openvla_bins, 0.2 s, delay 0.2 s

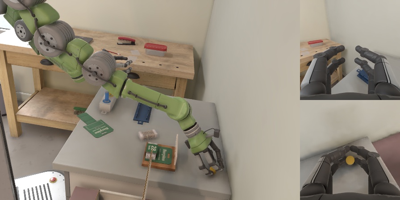R 238 242 945, 54 83 10, -47 40 -79, 0, tips 18 -6 146, 18 7 146, -18 18 147, -18 -18 147. L -113 -178 1298, 80 -22 56, 59 46 -66, 25, tips 18 20 146, 18 -21 146, -18 -20 146, -18 21 147. Base. Camera 679, 11 -86 -50

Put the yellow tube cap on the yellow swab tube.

129 127 127 128 128 128 0 128 128 128 128 128 128 128 128 128 128 128 128 128 128 128 128 128 128 52 128 128 128 128 128 128 128 128 128 128 128 128 128 128 128
